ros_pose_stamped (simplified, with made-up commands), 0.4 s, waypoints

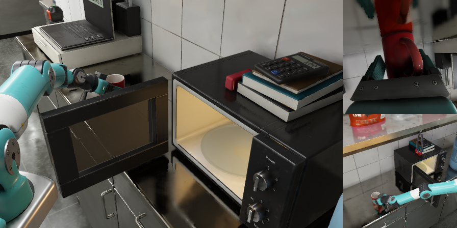R 969 -43 59, 72 -41 -56, 49 87 0, 76. Camera -123 -497 682, 83 16 -54, 19 -98 0
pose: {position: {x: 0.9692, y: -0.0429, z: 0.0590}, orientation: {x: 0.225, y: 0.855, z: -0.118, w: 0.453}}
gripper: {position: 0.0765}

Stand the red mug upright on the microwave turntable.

pose: {position: {x: 0.9682, y: -0.0441, z: 0.0823}, orientation: {x: 0.225, y: 0.855, z: -0.118, w: 0.453}}
gripper: {position: 0.0660}
